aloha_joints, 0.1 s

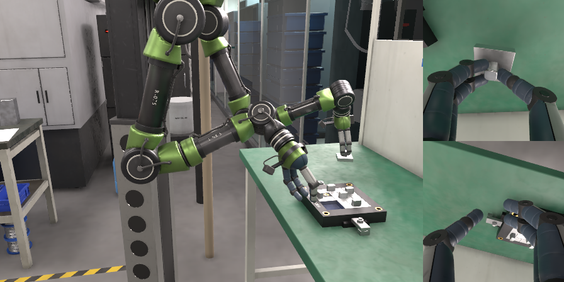R joints -16 -24 137 -44 -79 -107, 407 -219 132, 38 0 -93, -53 82 -21, 27, tips 0 -23 146, 12 22 147, -12 22 147. L joints -4 16 98 -37 -103 -97, 588 240 106, 15 -9 -98, 5 100 -8, 9, tips 0 12 144, 12 -14 145, -12 -14 146. Torso joints 698. Base. Camera 310 -1100 549, -17 94 -29, 99 17 -2
[-0.068, 0.281, 1.702, -0.640, -1.795, -1.692, 0.07, 0.000, 0.012, 0.144, 0.012, -0.014, 0.145, -0.012, -0.014, 0.146, -0.281, -0.418, 2.399, -0.765, -1.374, -1.868, 0.22, 0.000, -0.023, 0.146, 0.012, 0.022, 0.147, -0.012, 0.022, 0.147, 0.698, 0.000, 0.000, 0.000]

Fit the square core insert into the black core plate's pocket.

[-0.214, 0.225, 1.795, -0.590, -1.746, -1.831, 0.00, 0.000, -0.014, 0.129, 0.012, 0.009, 0.134, -0.012, 0.008, 0.135, -0.280, -0.419, 2.399, -0.764, -1.372, -1.867, 0.22, 0.000, -0.023, 0.146, 0.012, 0.022, 0.147, -0.012, 0.022, 0.147, 0.698, 0.000, 0.000, 0.000]
